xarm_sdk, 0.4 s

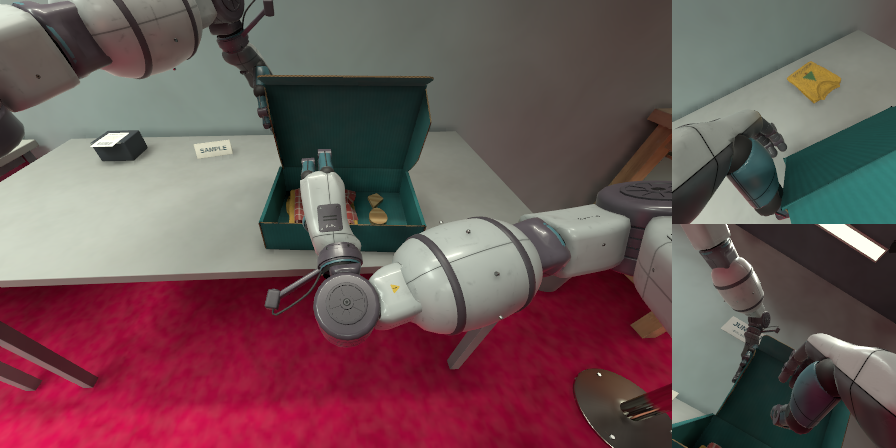R 672 -7 205, 93 4 -35, 35 0 93, 40, tips 21 28 153, 30 88 154, 6 88 154. L 926 93 234, -45 -16 -88, -89 13 44, 75, tips 20 -10 154, 30 -105 155, 6 -105 155. Base. Head -5 42. Camera 248 -8 489, 74 -7 -67, -9 -100 0
right.set_servo_cartesian([671.6, -7.3, 204.7, 110.8, -0.6, 91.9])
right.set_gripper_position(282)
right.move_thumb(21.3, 28.1, 152.9)
right.move_index(30.0, 87.9, 154.1)
right.move_middle(5.7, 88.2, 154.3)
left.set_servo_cartesian([926.0, 92.5, 234.5, 153.6, -11.6, -92.7])
left.set_gripper_position(533)
left.move_thumb(20.0, -9.6, 153.6)
left.move_index(30.2, -104.6, 154.9)
left.move_middle(6.1, -104.7, 154.8)
base.move(0.0, 0.0, 0.0)
head.move(-5.1, 42.1)

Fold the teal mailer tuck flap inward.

right.set_servo_cartesian([653.9, -7.8, 172.3, 115.2, -0.2, 93.1])
right.set_gripper_position(349)
right.move_thumb(21.1, 24.2, 152.9)
right.move_index(30.0, 92.2, 154.2)
right.move_middle(5.7, 93.1, 154.3)
left.set_servo_cartesian([926.4, 29.7, 191.0, 149.2, -2.8, -96.8])
left.set_gripper_position(622)
left.move_thumb(23.4, -2.1, 153.3)
left.move_index(30.2, -109.9, 154.9)
left.move_middle(6.1, -110.0, 154.8)
base.move(0.1, 0.0, 0.0)
head.move(-5.2, 41.9)
